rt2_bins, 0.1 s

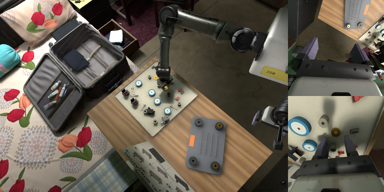R 190 -581 60, 0 0 -100, -94 35 0, 46. L 368 -18 466, 0 0 -100, 0 -100 0, 94. Base. Camera 753 -222 1299, -31 -33 -89, -48 87 -15

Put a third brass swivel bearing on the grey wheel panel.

0 127 127 127 128 128 128 130 128 128 128 128 128 128 0 128 128 128
